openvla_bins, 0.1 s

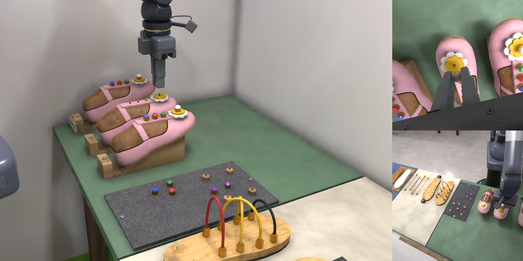R -95 -123 1025, -2 90 44, 48 39 -78, 13. Camera 508, 2 -90 -44

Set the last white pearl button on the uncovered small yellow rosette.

128 129 130 128 128 128 1
